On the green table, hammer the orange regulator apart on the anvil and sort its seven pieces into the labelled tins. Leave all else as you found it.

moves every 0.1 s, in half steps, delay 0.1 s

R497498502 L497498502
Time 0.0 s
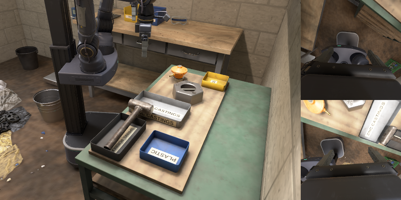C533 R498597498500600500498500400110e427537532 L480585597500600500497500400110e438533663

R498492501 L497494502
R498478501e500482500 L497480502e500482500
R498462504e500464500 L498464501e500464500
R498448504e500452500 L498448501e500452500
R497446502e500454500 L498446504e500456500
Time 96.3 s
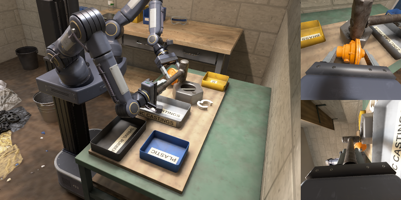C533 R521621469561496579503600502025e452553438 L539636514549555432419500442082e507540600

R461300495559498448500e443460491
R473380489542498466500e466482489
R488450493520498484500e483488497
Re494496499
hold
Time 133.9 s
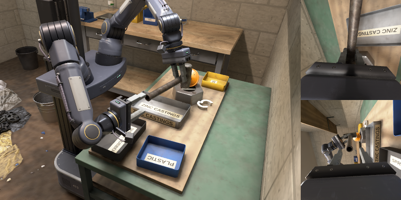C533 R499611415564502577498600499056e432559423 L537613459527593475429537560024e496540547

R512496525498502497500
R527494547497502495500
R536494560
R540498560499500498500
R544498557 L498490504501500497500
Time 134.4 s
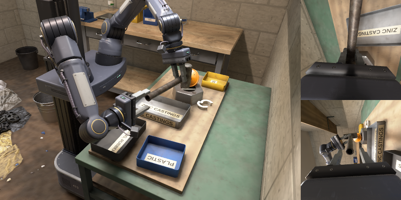C533 R504611423565501576501600498056e433556425 L537614459527593475429537560024e496540547

R543498556
R538498552
R533498545
R519498528
hold
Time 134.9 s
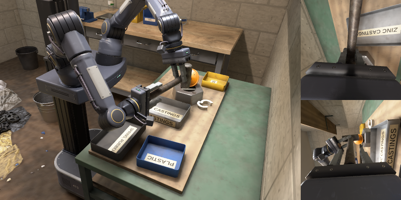C533 R515611436565501576501600498056e437553429 L537613459528593475429537560024e496540547

hold
R498498501500500500460
R499498503500500500460
R499498503500500500460
R498498504499500498460
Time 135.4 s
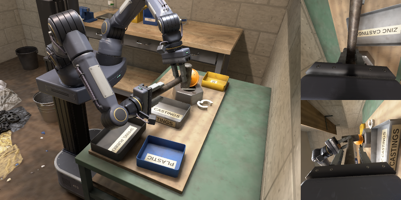C533 R516611437565501576501600498043e438553429 L537613459528593475429537560024e496540547

R498498504499500498464
hold
hold
hold
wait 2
L499496503498500501536
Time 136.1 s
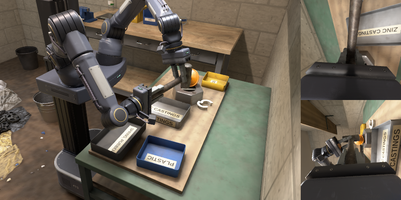C533 R516611437565500576502600498025e438553429 L537614459528593476430537560024e496540546

hold
hold
R498494504500498500500
L495502506
hold
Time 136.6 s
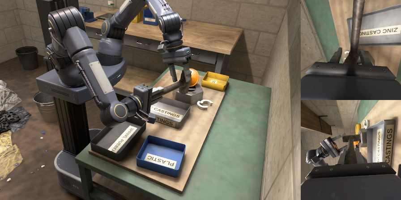C533 R515613436564509576496600491025e438551431 L537613459528593475429537560060e496540547

L491486508
L482452517
L475418527
L469402533
L475414538495490503538
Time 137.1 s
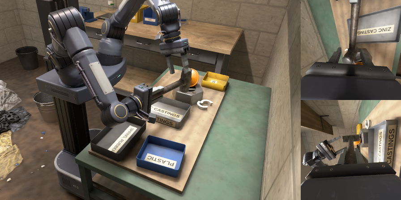C533 R516612436564508576497600493025e438551431 L533602462528593475429537560060e493536550

L490446546485472510500
L504482553476458519500
L514506556472450524500
L517516556472448524500
L517518556471446522500
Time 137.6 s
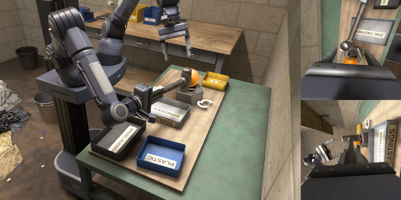C533 R516612436564507576497600493025e438552431 L533594474524591467411534529095e490529564

L519518557470446523500
L518520555470446523500
L521524556471446525500
L518524551472448524500
L519530553471446525500
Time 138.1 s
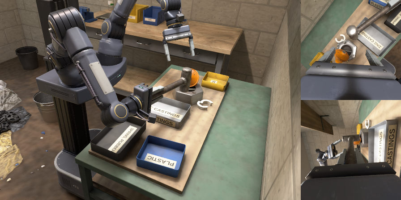C533 R516612436564507576497600493025e438552430 L538600487524586456404515477098e488525578

L517532549470446523500
L515534548470446523500
L517536546471446522500
L518538548471446522500
L518536548471446522500
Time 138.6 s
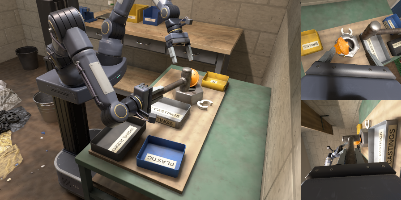C533 R516612437564507576497600493025e438552430 L543609499531579447426485434098e485523585

L517534546471450522500
L513526537476460519500
L508518526485472513500
L502508513
L499502506498496501500
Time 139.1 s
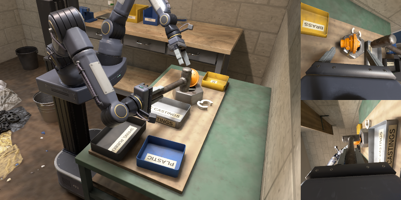C533 R516612437564507576497600493025e438552430 L547616508539574445457461418098e485524588

hold
hold
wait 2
L510520483503502498500
L521540467505504497500
L523548460
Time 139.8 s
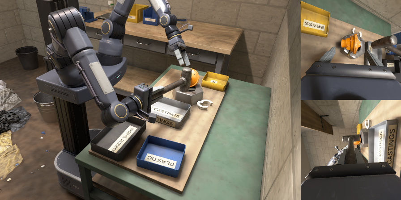C533 R516612437565507576497600493025e438552431 L548617507539574445458462418098e487524586

L520538469
L518534476501500497500
L515530480
L510520486
hold
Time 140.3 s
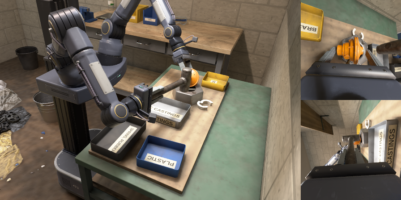C533 R516612437564507576497600493025e438552431 L553628498539575446456464418098e495530575

hold
L498498504500500500460
L498498504500500500460
L499498503500500500460
hold
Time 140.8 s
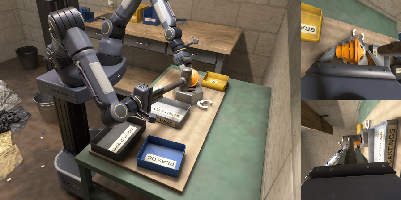C533 R516612436564507576497600493025e438552431 L554630498539575446456464418098e496530574

L498498501500500500460
L497498502500500500460
L497498502500500500460
L497498502500500500460
hold
hold
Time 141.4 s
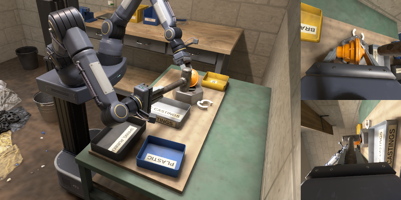C533 R516612436564507576497600493025e438552431 L554629498540575446456464418082e496530573

hold
hold
hold
hold
hold
hold
hold
hold
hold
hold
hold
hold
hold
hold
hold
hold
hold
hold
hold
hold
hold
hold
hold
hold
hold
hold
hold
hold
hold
L499498503
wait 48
L498498504500500500510
L498498504500500500508
hold
hold
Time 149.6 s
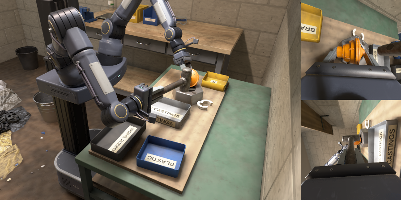C533 R516612436564507576497600493025e438552431 L554629498539575446456464418084e496530574

hold
L500502500
L504506495500500500460
L504508495500500500460
L499506498498500501460
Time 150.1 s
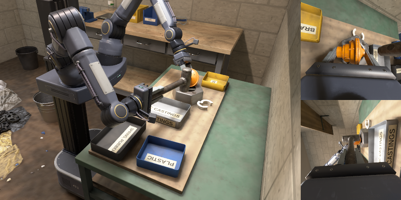C533 R516612437564507576497600493025e438552431 L555630497539575446456464418083e497531573

L498506501498500501460
L498506501500500500460
hold
hold
hold
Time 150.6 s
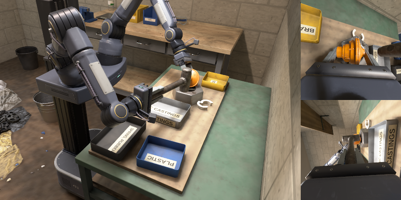C533 R516612437564507576497600493025e438552430 L555630497540574446456464418082e497531573

hold
hold
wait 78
R495464518517500486500 L498482501500508490500
R491436533524500481500 L498460501500516478500
R487410548528498476500e484480508 L492448498497522468500
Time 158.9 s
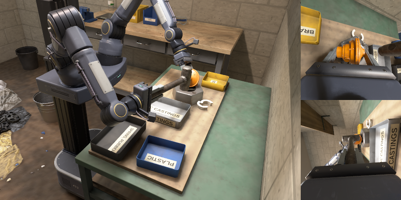C533 R515609438565505576499600495025e437551431 L555628496541573445451467419082e497531573

R483400553532496473500e485476513 L480456499499524462500
R486398553534496472500e480476513 L469474497499526460500
R486398553535498474500 L462488497499526460500
R484402552534498475500 L457496498497526461500
R485404549530496477500 L459498496497524463500
